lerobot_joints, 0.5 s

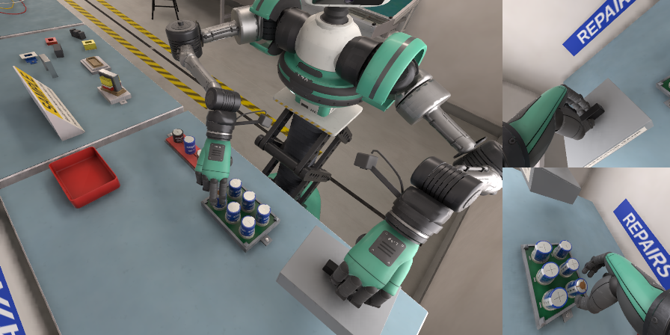R joints 90 25 -86 99 -121 62 -140, 518 70 920, 0 0 -100, 78 63 1, 47, tips 15 16 124, 24 78 125, 6 78 125, -10 40 66, -21 39 59. L joints 43 73 -16 105 69 -77 18, 526 401 1008, -1 1 -100, -100 3 1, 9, tips 16 -34 123, 21 -59 126, 5 -58 126, -12 -57 121, -28 -54 109. Torso joints 229. Base. Camera 785 361 1453, -53 -41 -74, -69 71 10
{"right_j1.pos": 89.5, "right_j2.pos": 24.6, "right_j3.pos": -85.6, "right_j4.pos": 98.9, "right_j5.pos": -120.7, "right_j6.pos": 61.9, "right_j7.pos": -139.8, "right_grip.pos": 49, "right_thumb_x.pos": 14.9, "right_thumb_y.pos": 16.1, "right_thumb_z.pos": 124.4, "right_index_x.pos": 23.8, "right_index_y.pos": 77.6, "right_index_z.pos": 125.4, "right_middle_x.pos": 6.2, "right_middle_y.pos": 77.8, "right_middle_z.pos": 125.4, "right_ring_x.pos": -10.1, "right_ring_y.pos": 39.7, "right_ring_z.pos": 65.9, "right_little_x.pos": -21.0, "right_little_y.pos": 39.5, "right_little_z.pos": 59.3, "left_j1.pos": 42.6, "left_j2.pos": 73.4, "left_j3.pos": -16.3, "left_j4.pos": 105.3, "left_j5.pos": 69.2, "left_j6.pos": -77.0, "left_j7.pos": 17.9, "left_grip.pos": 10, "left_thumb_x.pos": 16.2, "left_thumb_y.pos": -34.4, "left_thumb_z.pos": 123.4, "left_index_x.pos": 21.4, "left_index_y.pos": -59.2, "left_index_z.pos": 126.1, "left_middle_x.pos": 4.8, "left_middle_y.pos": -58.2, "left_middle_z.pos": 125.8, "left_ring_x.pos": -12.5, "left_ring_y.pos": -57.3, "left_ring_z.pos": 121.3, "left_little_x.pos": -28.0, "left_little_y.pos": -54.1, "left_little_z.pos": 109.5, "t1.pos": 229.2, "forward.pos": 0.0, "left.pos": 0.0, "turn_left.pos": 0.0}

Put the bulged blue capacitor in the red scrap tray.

{"right_j1.pos": 87.3, "right_j2.pos": 24.6, "right_j3.pos": -87.3, "right_j4.pos": 98.2, "right_j5.pos": -123.4, "right_j6.pos": 59.5, "right_j7.pos": -139.0, "right_grip.pos": 32, "right_thumb_x.pos": 15.0, "right_thumb_y.pos": 24.0, "right_thumb_z.pos": 124.4, "right_index_x.pos": 23.8, "right_index_y.pos": 68.3, "right_index_z.pos": 125.4, "right_middle_x.pos": 6.2, "right_middle_y.pos": 68.5, "right_middle_z.pos": 125.4, "right_ring_x.pos": -10.1, "right_ring_y.pos": 39.7, "right_ring_z.pos": 65.8, "right_little_x.pos": -20.6, "right_little_y.pos": 39.5, "right_little_z.pos": 59.2, "left_j1.pos": 42.6, "left_j2.pos": 73.4, "left_j3.pos": -16.3, "left_j4.pos": 105.3, "left_j5.pos": 69.3, "left_j6.pos": -77.1, "left_j7.pos": 17.9, "left_grip.pos": 0, "left_thumb_x.pos": 17.0, "left_thumb_y.pos": -70.3, "left_thumb_z.pos": 104.5, "left_index_x.pos": 19.8, "left_index_y.pos": -34.5, "left_index_z.pos": 114.6, "left_middle_x.pos": 4.4, "left_middle_y.pos": -46.4, "left_middle_z.pos": 120.3, "left_ring_x.pos": -12.1, "left_ring_y.pos": -53.6, "left_ring_z.pos": 119.8, "left_little_x.pos": -28.0, "left_little_y.pos": -54.0, "left_little_z.pos": 109.5, "t1.pos": 229.2, "forward.pos": 0.0, "left.pos": -0.1, "turn_left.pos": 0.0}
